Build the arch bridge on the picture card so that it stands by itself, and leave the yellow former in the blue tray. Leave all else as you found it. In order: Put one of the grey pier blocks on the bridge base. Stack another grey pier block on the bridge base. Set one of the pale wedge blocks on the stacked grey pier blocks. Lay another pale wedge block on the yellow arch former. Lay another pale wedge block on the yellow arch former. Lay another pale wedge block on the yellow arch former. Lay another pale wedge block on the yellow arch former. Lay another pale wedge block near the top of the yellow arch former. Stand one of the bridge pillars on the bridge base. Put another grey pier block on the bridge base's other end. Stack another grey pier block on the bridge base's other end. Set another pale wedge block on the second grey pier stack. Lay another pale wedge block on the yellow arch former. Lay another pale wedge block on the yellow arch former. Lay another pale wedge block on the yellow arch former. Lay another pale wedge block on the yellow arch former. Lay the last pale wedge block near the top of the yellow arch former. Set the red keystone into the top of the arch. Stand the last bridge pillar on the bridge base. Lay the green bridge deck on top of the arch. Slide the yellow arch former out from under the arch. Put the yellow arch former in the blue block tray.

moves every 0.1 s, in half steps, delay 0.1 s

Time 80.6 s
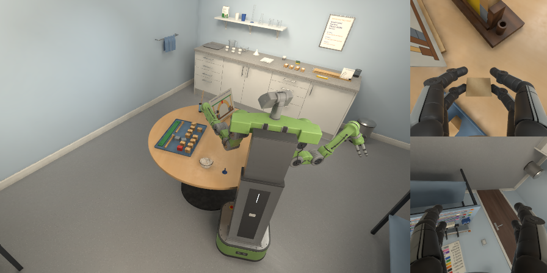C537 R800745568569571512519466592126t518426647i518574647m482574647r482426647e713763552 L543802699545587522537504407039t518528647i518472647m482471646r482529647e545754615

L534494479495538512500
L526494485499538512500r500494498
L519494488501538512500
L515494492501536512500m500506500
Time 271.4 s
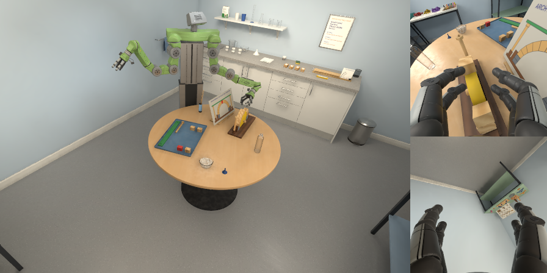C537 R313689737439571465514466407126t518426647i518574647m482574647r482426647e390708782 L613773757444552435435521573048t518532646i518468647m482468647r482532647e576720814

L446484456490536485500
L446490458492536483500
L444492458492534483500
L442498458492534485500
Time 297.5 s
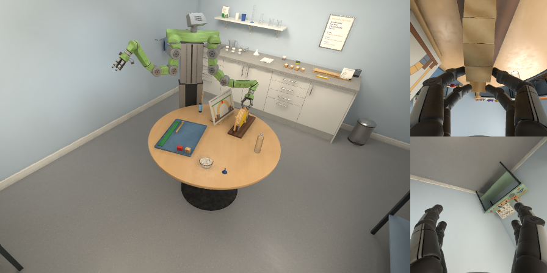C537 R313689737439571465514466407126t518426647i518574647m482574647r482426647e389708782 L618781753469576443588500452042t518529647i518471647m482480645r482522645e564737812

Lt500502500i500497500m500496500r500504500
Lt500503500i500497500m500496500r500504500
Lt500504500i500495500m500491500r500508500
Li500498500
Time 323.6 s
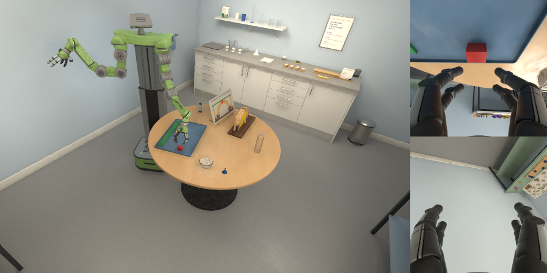C537 R182689739431571484486466407126t518426647i518574647m482574647r482426647e268708760 L461806628484585450595500469057t518537647i518464647m482464646r482536647e434740725

hold
hold
L498516502
L496532500
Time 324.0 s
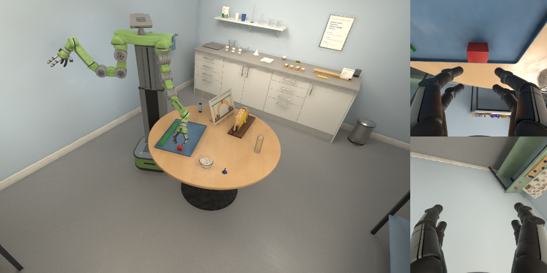C537 R182689739431571484486466407126t518426647i518574647m482574647r482426647e268708760 L461807628484585449596500471057t518537647i518464647m482464646r482536647e433741726

L496538500
L500532500
L500530502
L502526504t500497500i500503500m500503500r500497500
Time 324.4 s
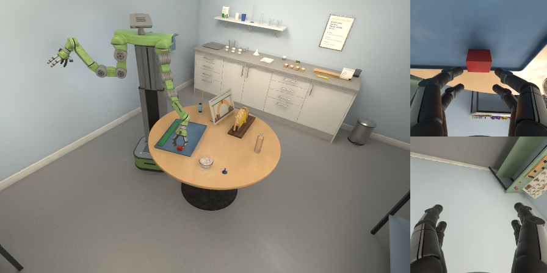C537 R182689739431571484486466407126t518426647i518574647m482574647r482426647e268708760 L460814627484585449596500471057t518537647i518464647m482464646r482536647e434741724

L502516502t500495500i500505500m500508500r500495500
L500508502t500495500i500505500m500505500r500495500
Lt500494500i500505500m500505500r500495500
Lt500494500i500505500m500505500r500495500
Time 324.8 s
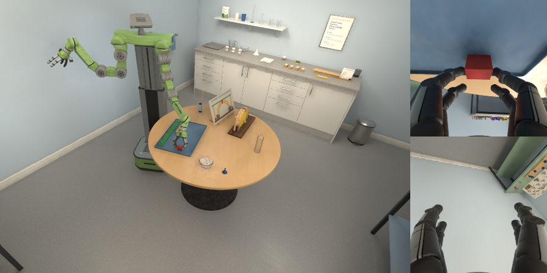C537 R182689739431571484486466407126t518426647i518574647m482574647r482426647e268708760 L460818627484585449596500471048t518532647i518468647m482469646r482532647e434741723

Lt500499500i500501500m500501500r500499500
L502498502t500490497i500515496m500514496r500486496
Lt500479492i500530489m500528489r500471489
Lt500472489i500538483m500536484r500464484
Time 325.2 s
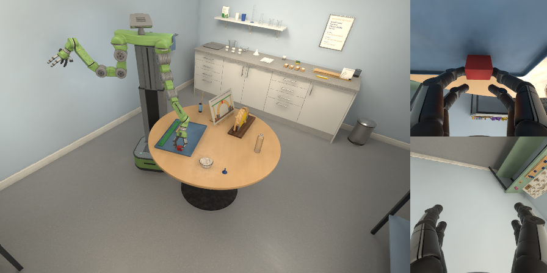C537 R182689739431571484486466407126t518426647i518574647m482574647r482426647e268708760 L460818627484585449596500471040t518528646i518472646m482477645r482523645e434741723

L502496500t500478492i500531488m500519492r500481492
L500480502t500485495i500523493m500498502r500502502
L500460502t500490498i500516496m500492505r500508505
L502440504500502500500t500493498i500512497m500488505r500511505
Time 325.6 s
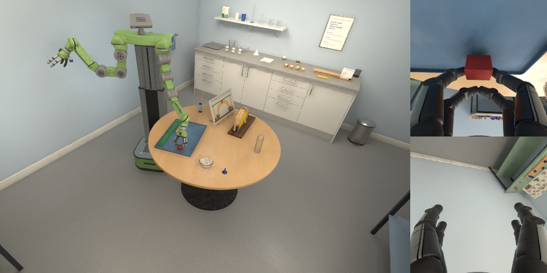C537 R183689739431571484486466407126t518426647i518574647m482574647r482426647e268708760 L460815627484585449596500471039t518527646i518472646m482493639r482507640e434741724

L508424505500504500500t500495499i500509498m500487504r500512504
L519412510500510500500t500496499i500506499m500489503r500510503
L529406513500516502500t500497499i500504499m500492502r500508502
L536404518500522502500t500496499i500505499m500496501r500504501
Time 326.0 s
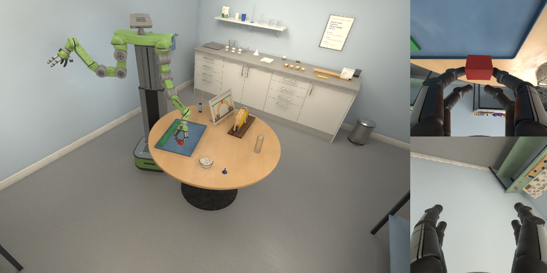C537 R182689739431571484486466407126t518426647i518574647m482574647r482426647e268708760 L462799629483585450594499466041t518528646i518471646m482480645r482520645e433740726

L540402520500524500500t500493498i500510498m500503499r500498499
L544400523502524500500t500488497i500516496m500510497r500490497
L544398523502524502500t500485496i500521494m500515495r500486495
L542398521500526502500i500520494m500511496
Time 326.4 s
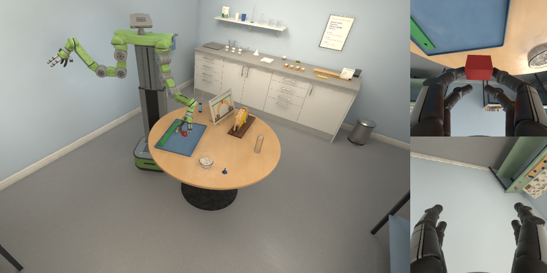C537 R183689739431571484486466407126t518426647i518574647m482574647r482426647e268708760 L470778633475585453587499452040t518528646i518472646m482483643r482517644e439735725

L542400523500526500500t500487497i500519495m500504499r500496499
L542398523502526500500t500490498i500514497m500495503r500505503
L544398523502526502500t500492499i500511498m500491504r500509504
L544398521500526502500t500494499i500509499m500490504r500510503
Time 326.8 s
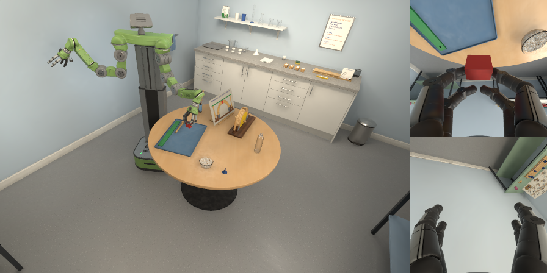C537 R183689739431571484486466407126t518426647i518574647m482574647r482426647e268708760 L478757638467585459577499436040t518527647i518471646m482488643r482512643e448724720

L542400523500524500500t500495499i500507499m500492502r500508502
L538404522502522500500t500496499i500506499m500494501r500506501
L534414520502520500500t500497499i500506499m500496501r500505501
L527434515500516500500i500505499m500497501
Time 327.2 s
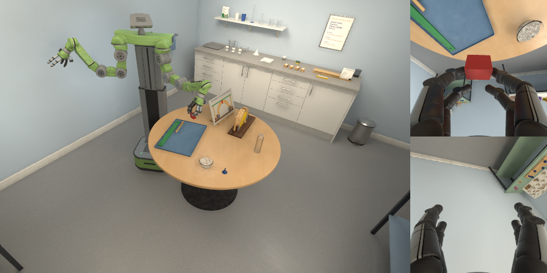C537 R183689739431571484486466407126t518426647i518574647m482574647r482426647e268708760 L487737642460585465566500425041t518528647i518471647m482478645r482522645e458708716

L517456510500512500500
L507476507
Lt500495499i500508499m500502500r500498500
Lt500494499i500509498m500503499r500497499
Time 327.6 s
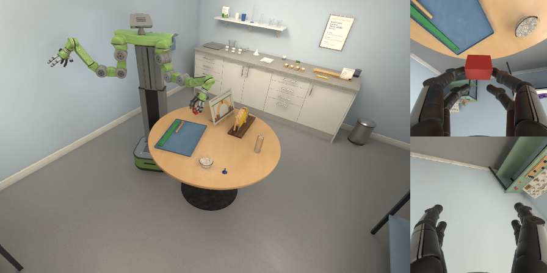C537 R183689739431571484486466407126t518426647i518574647m482574647r482426647e268708760 L490729644458585468560500420041t518528647i518471647m482477646r482524646e462698714

Lr500496499
Lt500495499i500507499m500500499r500499500
Lt500496499i500506499m500498500r500502501 B495507506
Li500505499m500497501r500503501 B487519516
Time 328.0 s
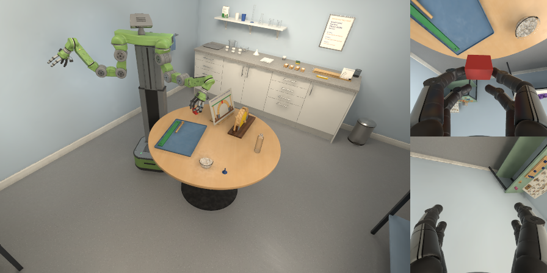C537 R183689739431571484486466407126t518426647i518574647m482574647r482426647e268708760 L490729644458585468560500420041t518528647i518471647m482479645r482521645e462698715

Li500505499m500497501r500503501 B479531527
Lt500497499i500504499 B472540535
Lm500498500r500502500 B467546541
Lm500499500 B466548542
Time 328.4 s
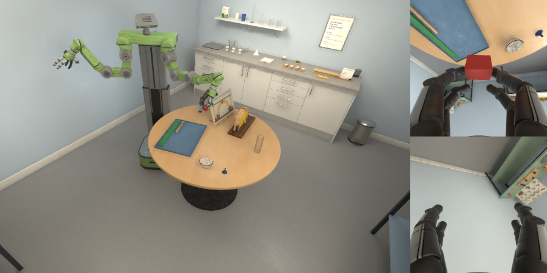C537 R201690731433571478494466406126t518426647i518574647m482574647r482426647e283708760 L516729663461585465567500426041t518528647i518471647m482476646r482524646e479698728

Lt500495499i500508498m500503499r500498499 B469545539
L488494497t500492498i500513497m500508498r500493498 B474537532
Lt500489497i500516496m500511497r500489497 B481526523
Lt500490498i500514497m500507498r500492498 B491513512
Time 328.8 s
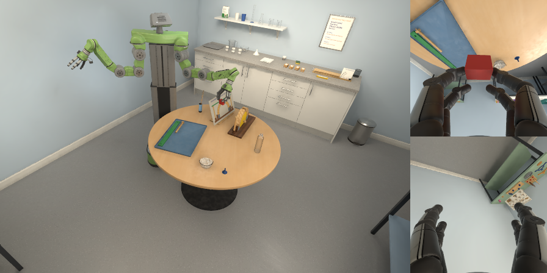C537 R230688727435570471505465406126t518426647i518574647m482574647r482426647e306708762 L549730692464584460574500433040t518528647i518472647m482480645r482521645e505698753

Lt500492498i500511497m500501500r500499500 B497507507
Lt500494499i500508498m500496501r500504501 B499514511
Lt500495499i500507499m500494502r500506502 B498528522
Lt500496500i500506499m500494502r500506502 B496540531
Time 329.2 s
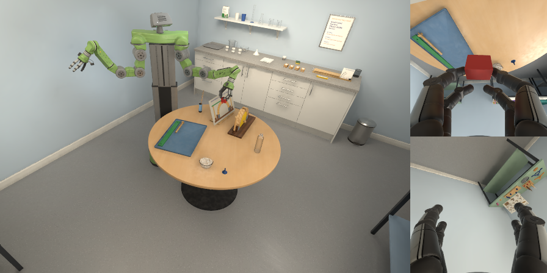C537 R233691721438572469507466406126t518426647i518574647m482574647r482426647e313708762 L554728697467585460577499436040t518528647i518471647m482482644r482518644e512698759

Lt500496499i500505499m500495501r500505501 B494548537
Lt500497499i500505499m500496501 B493552540
Li500504499r500503500 B493551539
Li500505499r500501500 B494545535
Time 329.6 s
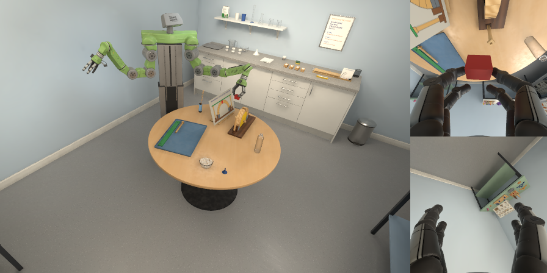C537 R269688709440570462518465408126t518426647i518574647m482574647r482426647e337708757 L590730721470585456583500445041t518528647i518471647m482476646r482524646e536698775

Lt500494499i500508498m500503499r500497500 B495536528
Lt500491498i500513497m500508498r500492498 B497524520
Lt500490498i500514497m500509498r500492498 B499511509
Lt500492498i500512497m500504499r500496499
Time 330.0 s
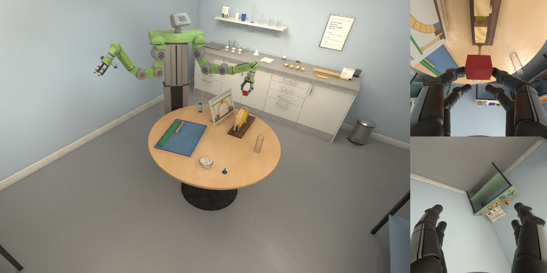C537 R288689702443571458525466409126t518426647i518574647m482574647r482426647e356708755 L608729738474585454587500451040t518528647i518471647m482480645r482520645e552698790

Lt500494498i500509498m500499500r500501500
Lt500495499i500508498m500495501r500504501
Lt500496499i500506498m500495501r500505501
Li500505499m500495501r500505501
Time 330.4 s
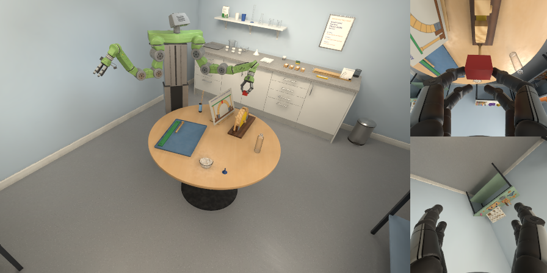C537 R287690701444571458525466409126t518426647i518574647m482574647r482426647e358708755 L606729737474585454587500451041t518528647i518471647m482480645r482520645e554698791

Lt500496499r500504501
Li500506499r500501500
Lt500493498i500510498m500503499r500497499
Lt500491498i500513497m500506498r500494498
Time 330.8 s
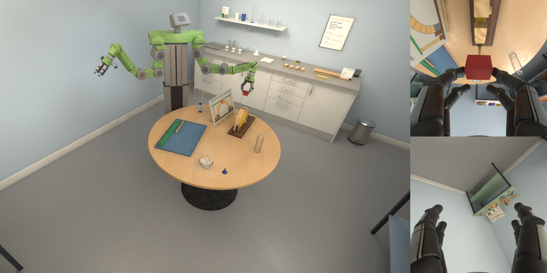C537 R288689702444571458525465409126t518426647i518574647m482574647r482426647e358708755 L607729738474585454587500451041t518528647i518471647m482477646r482523645e554698791

Lt500491498i500514497m500507499r500493499
R498502502 L498502502i500513497m500504499r500496499
R500512504e500514500 L500512504t500493499i500510498m500499501r500501501e500514500
R500528504e500530500 L500528504t500495499i500508498m500496501r500504501e500530500
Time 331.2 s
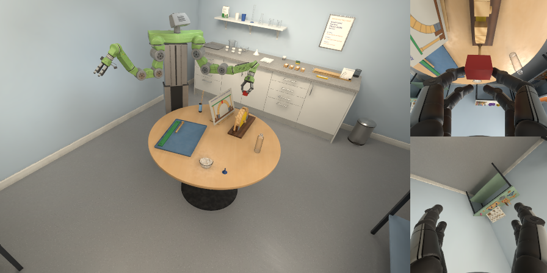C537 R287690702444571458525466409126t518426647i518574647m482574647r482426647e358708755 L607730737474585454587500451040t518528647i518471647m482483644r482517644e554698791

R500544502e502544500 L500542502i500507499m500495502r500505502e500542500
R500554502e504552500 L500552500t500496499i500506499m500495501r500505501e500550500
R498552502e502550500 L498550500i500505499r500504501e500550500
R498546502e500546500 L498544502t500497499m500497500e500546500
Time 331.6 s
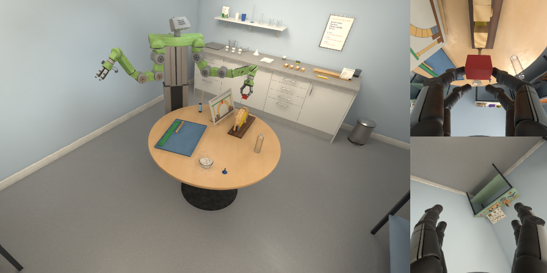C537 R288700702444571458525466409126t518426647i518574647m482574647r482426647e358716755 L607740737474585454587500451041t518528647i518471647m482478646r482522646e554706791

R498542502e500542498 L498540504i500505499e500542500
R498540504e500542498 L498538504e500540500
R498540504e500540500 L500538502t500494499i500508499m500503500r500498500e500540498
R500538502e500538498 L500536502t500491498i500512497m500507498r500494498e502540498
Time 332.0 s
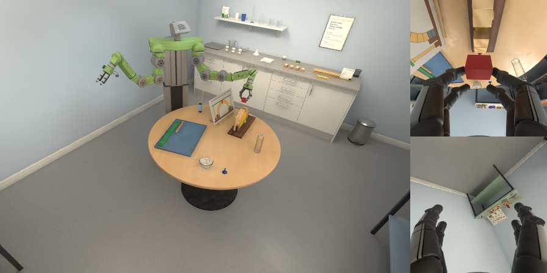C537 R287709702444571458525466409126t518426647i518574647m482574647r482426647e358726755 L607749737474585454587500451041t518528647i518471647m482476646r482524646e553716791

R500528500e498532496 L500526502t500490498i500514497m500508498r500492498e502532498
R500512502e496516496 Lt500493498i500510497m500503499r500497499e500516500
Re496506498 L498500502t500495499i500508498m500498501r500502501
Lt500496499i500507498m500495501r500505501
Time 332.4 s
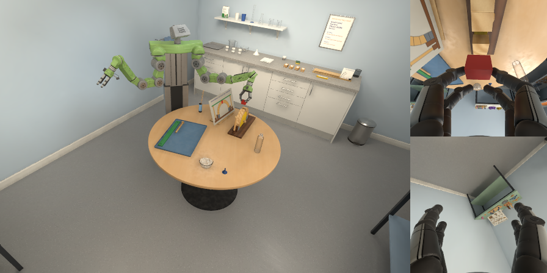C537 R288713702444571458525466409126t518426647i518574647m482574647r482426647e358732755 L607753737474585454587500451040t518528647i518471647m482482644r482518644e554722791

Lt500496499i500506499m500495501r500505501
R498500502 Lt500497499i500505499m500496501r500504501
L500504502m500497501
L505520507t500496499i500506499m500499500r500501500
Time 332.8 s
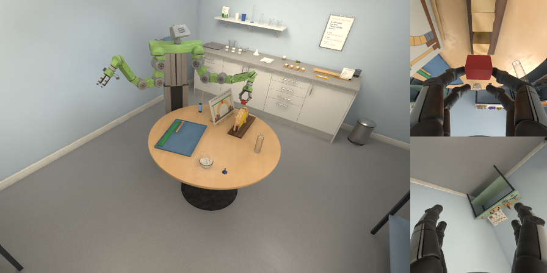C537 R287713702444571458525465409126t518426647i518574647m482574647r482426647e357732755 L607753737474585454587500451041t518528647i518471647m482477646r482523646e554722791

L511538513500498500500t500493499i500509498m500504499r500497499e503518506
L512546515t500492498i500512497m500506498r500494498e501520508
L511542513500498500500t500491498m500506498r500494498
L505526509t500493499i500511498m500502500r500498500
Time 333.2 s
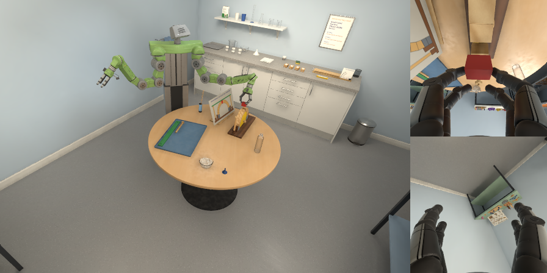C537 R287714702444571458525466409126t518426647i518574647m482574647r482426647e357732755 L609761740474585454588500452040t518528647i518471647m482480645r482520645e554725792

Lt500495499i500508499m500498501r500502501
Lt500496499i500507499m500496501r500504501
Li500506499m500496501r500504501
L500500502t500497499i500505499m500496501r500504501
